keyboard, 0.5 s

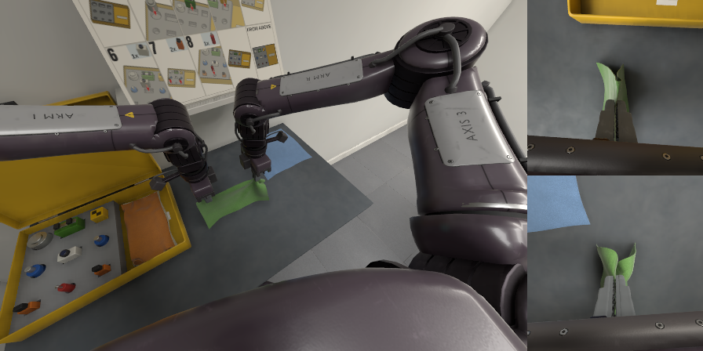R -24 477 366, 0 100 0, 49 0 -87, 2. L -174 477 282, 0 100 0, -48 0 88, 2. Base. Head -15 52. Camera 598, 0 79 61, 100 0 0

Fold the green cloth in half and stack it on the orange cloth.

R> d7 r27 s13 q1 x1 L> d8 r27 s15 q1 z3
